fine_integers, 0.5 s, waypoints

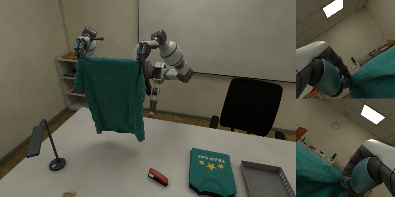R 926 -165 727, 61 10 -78, 78 12 62, 0, tips 22 53 151, 27 72 155, 6 65 153. L 922 229 729, 61 -9 -79, -78 11 -62, 0, tips 21 -56 150, 29 -71 155, 6 -61 152. Base. Camera 1899 529 1051, -85 -22 -49, -26 97 1
92555,-16527,72722,17044,19958,6959,0,2214,5336,15110,2684,7187,15458,601,6513,15264,92233,22947,72893,-17138,19864,-6917,0,2075,-5568,14973,2949,-7131,15482,622,-6130,15161,0,0,0

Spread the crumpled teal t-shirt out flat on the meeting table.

103700,-16379,71011,16596,19397,7628,0,2510,7951,13894,2877,4930,14545,665,5756,14876,103422,23393,71167,-16680,19299,-7534,0,2507,-7857,13878,2888,-4836,14477,665,-5588,14875,9,-1,0
